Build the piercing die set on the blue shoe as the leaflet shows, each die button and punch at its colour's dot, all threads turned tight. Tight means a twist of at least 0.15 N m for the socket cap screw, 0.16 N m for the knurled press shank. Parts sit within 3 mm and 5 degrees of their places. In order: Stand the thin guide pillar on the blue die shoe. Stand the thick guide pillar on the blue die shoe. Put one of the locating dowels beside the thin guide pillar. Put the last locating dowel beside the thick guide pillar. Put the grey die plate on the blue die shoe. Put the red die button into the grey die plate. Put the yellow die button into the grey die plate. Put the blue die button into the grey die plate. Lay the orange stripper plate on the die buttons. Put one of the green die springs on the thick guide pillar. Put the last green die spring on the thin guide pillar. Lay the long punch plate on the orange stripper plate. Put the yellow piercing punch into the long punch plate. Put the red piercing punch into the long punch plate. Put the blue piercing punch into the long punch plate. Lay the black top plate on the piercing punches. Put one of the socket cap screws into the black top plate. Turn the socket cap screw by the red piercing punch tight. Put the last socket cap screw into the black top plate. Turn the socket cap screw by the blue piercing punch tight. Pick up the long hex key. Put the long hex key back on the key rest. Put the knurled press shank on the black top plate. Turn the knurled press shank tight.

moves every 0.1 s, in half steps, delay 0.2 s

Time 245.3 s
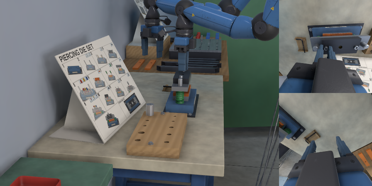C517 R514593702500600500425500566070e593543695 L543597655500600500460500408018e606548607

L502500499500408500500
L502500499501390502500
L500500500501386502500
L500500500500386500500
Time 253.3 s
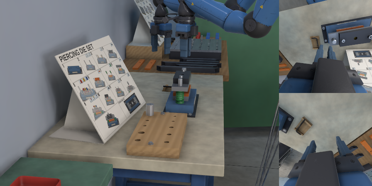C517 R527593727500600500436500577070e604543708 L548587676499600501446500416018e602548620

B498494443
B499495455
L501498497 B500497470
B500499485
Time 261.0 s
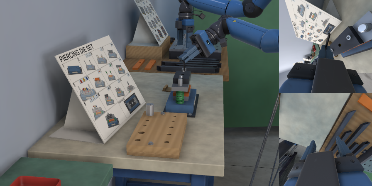C517 R555593761500600500457500590070e625543723 L538585639422551462551585510005e627558594

hold
L502500499
hold
hold
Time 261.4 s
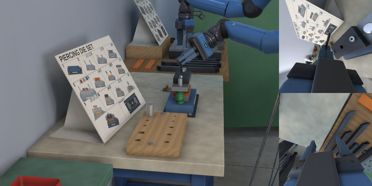C517 R555593762500600500457500590070e625543723 L536586638421549463549587508005e628557593

hold
hold
hold
L501504502
L501510502501502502500
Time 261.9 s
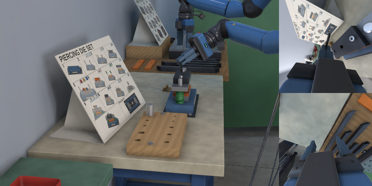C517 R555593762500600500457500590070e625543723 L537586638421549463549587508005e628557593

L500510500
L502508499
hold
L500502500
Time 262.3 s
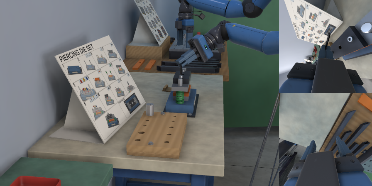C517 R555593762500600500457500590070e625543723 L537588638420548463549587508005e628557593

hold
hold
hold
L500500500
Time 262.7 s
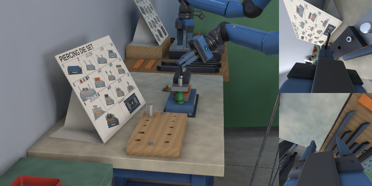C517 R555593762500600500457500590070e625543723 L537589638420548463549587508005e628557593

L500502500
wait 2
L500502500
L502504499
L502504499500500500500
hold
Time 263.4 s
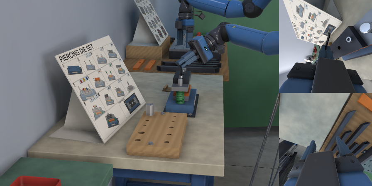C517 R555593762500600500457500590070e625543723 L537589638420548463549587508005e628557593

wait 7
L502502499
hold
L499502498
L497500499502496499500
L496502498502490499500
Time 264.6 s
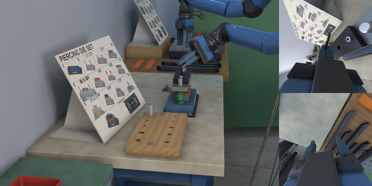C517 R555593762500600500457500590070e625543723 L537589638420547463548587508005e628557593

L496502498500490500500
hold
L502502499500502500500
L506502499502512499500
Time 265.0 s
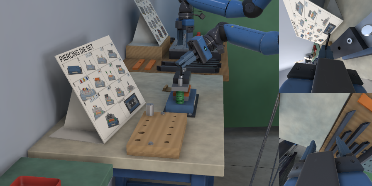C517 R555593762500600500457500590070e625543723 L536589638422548459548587510005e626558596

L506502499502516499500
L507502500500514500500
L505502501500510500500
L501502502
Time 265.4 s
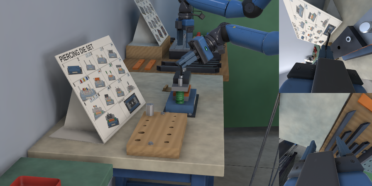C517 R555593762500600500457500590070e625543723 L537589638420548465548587507005e629557592

L498502501501494497500
L497502499502490499500
L497502499502490499500
L499504498
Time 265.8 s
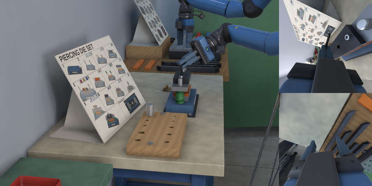C517 R555593762500600500457500590070e625543723 L537589638419547466549587505005e629557591

hold
hold
hold
L499502498
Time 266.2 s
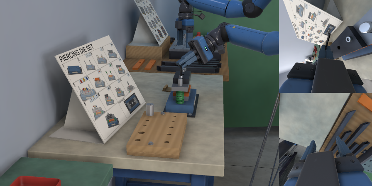C517 R555593762500600500457500590070e625543723 L537589638420547463548587508005e628557593

hold
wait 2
L498502501
L497502499500494500500
L493502497500484500500
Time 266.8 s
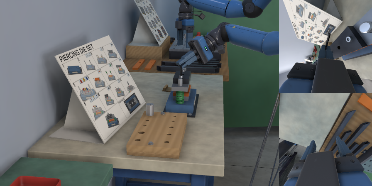C517 R555593762500600500457500590070e625543723 L537589638420548463549587508005e628557593

L493502497502482499500
hold
L502504499500506500500
L506502499501520502500
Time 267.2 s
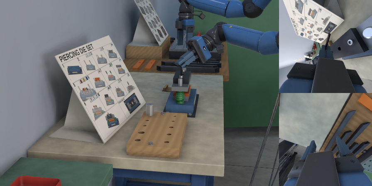C517 R555593762500600500457500590070e625543723 L536589638424548456548587512005e625558597

L510502501502528499500
L512502500501530497500
L508502502500520500500
L503502501500506500500
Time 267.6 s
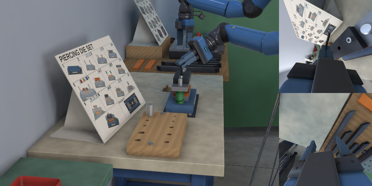C517 R555593762500600500457500590070e625543723 L537589638420548464548587507006e628557592

L500502500499494498500
L497500499499484498500
L496500498499484498500
L499502498
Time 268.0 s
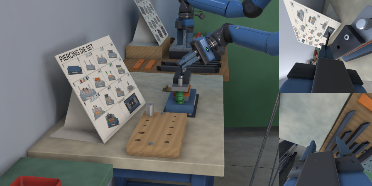C517 R555593762500600500457500590070e625543723 L537589638418548469549587505006e630557590

hold
hold
hold
hold
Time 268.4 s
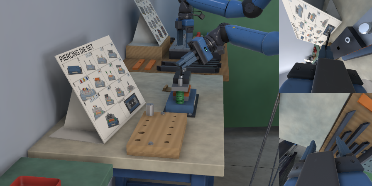C517 R555593762500600500457500590070e625543723 L536590638420548463549587508005e628557593

L502486499
L501474497500496500500
L496476498502486499500
L491488496503476501500
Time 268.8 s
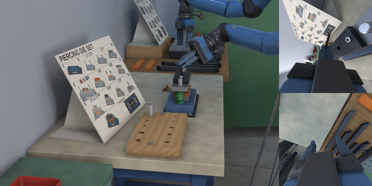C517 R555593762500600500457500590070e625543723 L537589638420548463549587508005e628557593

L491500496503472501500
L492506498502476499500
L495504499502486499500
hold
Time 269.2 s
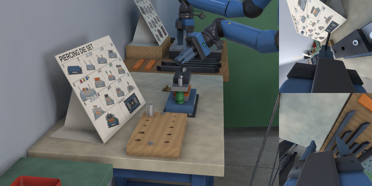C517 R555593761500600500457500590070e625543723 L535586637427549453547587517005e624558599

hold
L502498499500500500500
hold
hold
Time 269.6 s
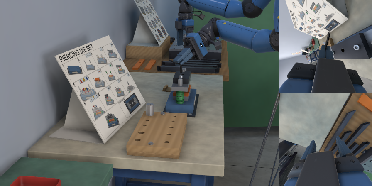C517 R555593762500600500457500590070e625543723 L534586637430549448546586520005e622558602

hold
hold
L501506502502502499500
L501510502503504498500
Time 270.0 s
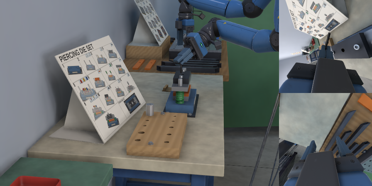C517 R555593762500600500457500590070e625543723 L534586637430549448546586520005e622558602

L501508502503504498500
L501506502
L502506499
hold
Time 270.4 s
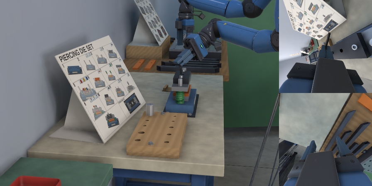C517 R555593762500600500457500590070e625543723 L535588637430551451548585521005e623558601

hold
L500500500
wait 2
L500500500
L500502500
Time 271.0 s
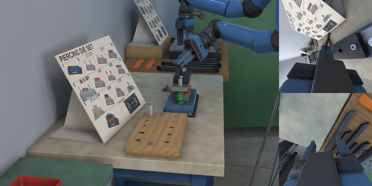C517 R555593762500600500457500590070e625543723 L535589637430551451548585521005e623558601

hold
L500504500
hold
hold
hold
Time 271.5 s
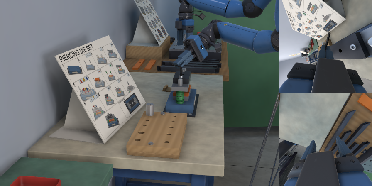C517 R555593762500600500457500590070e625543723 L535589637430551451548586521005e623558601

hold
hold
hold
L500504500
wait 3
L497504499
L497502499
hold
L497502499
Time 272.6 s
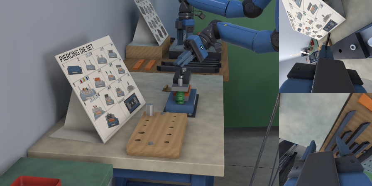C517 R555593762500600500457500590070e625543723 L535589637430551451548586520006e623558601

hold
L497502499500496500500
L495502499500490500500
L495502496502490499500
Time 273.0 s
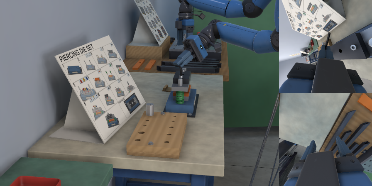C517 R555593762500600500457500590070e625543723 L534589637430551450548586521005e623558601

hold
L502502499501504502500
L504502500501512502500
L505502501502516499500
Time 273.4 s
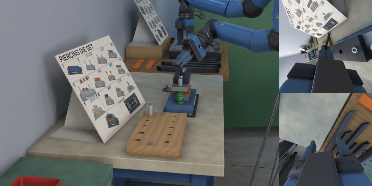C517 R555593762500600500457500590070e625543723 L534589637433551447547585523005e621558604

L505502501502516499500
L504502502500510500500
hold
L498502501502496499500
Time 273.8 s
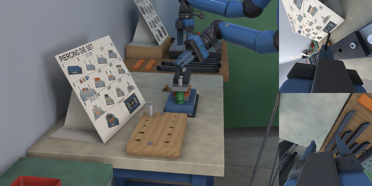C517 R555593762500600500457500590070e625543723 L535589637427551455548586518005e624558599

L497502499502490499500
L497502499502490499500
hold
L500502500
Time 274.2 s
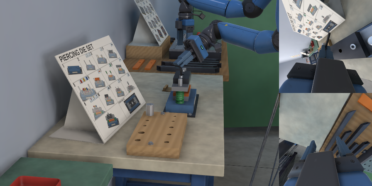C517 R555593762500600500457500590070e625543723 L534589637429551452548586520005e623558600

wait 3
L500502500
hold
hold
L500500500
L498500501
L497502499500492500500
L493502497500482500500
L495500496502482499500
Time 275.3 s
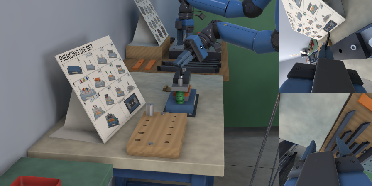C517 R555593762500600500457500590070e625543723 L534589637429551451548585521005e623558601

L498502497
L502502499501506502500
L507502500501520502500
L508502502502528499500
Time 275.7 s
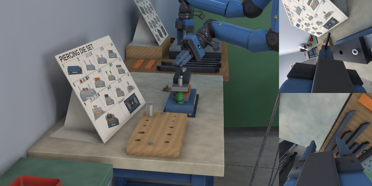C517 R555593762500600500457500590070e625543723 L534589637435552444546585525005e620558605

L509502504502528499500
L507502503500518500500
L501502502500504500500
L497502499499492498500
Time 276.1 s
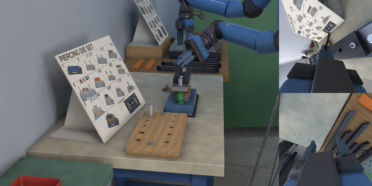C517 R555593761500600500457500590070e625543723 L535589638425551458549586516005e626558597

L495500499500482500500
L496500498500484500500
L497500499502492499500
hold
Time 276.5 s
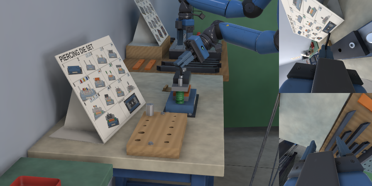C517 R555593762500600500457500590070e625543723 L535589637428551454548586518005e624558600

hold
L503486501500500500500
L505474501500506500500
L512474505498530504500
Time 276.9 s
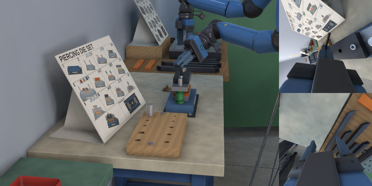C517 R555593762500600500457500590070e625543723 L535589637429552452548585520005e623558601

L521492504497552502500
L519502500498556501500
L513506499499548503500
L506504499499530503500
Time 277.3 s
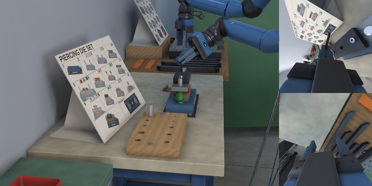C517 R555593762500600499457500590070e625543723 L537586638421551467551585509005e629557592

hold
hold
hold
L501500502
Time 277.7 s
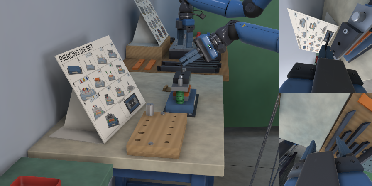C517 R555593761500600500457500590070e625543723 L539586638414550486551586497005e637555582

hold
hold
hold
hold
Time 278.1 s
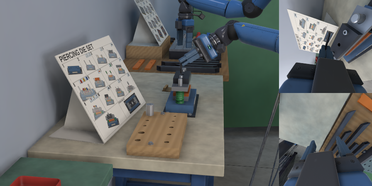C517 R555593762500600500457500590070e625543723 L538587639415550486551586497005e637555583

hold
L499504498500502500500
L501508497
L501508497
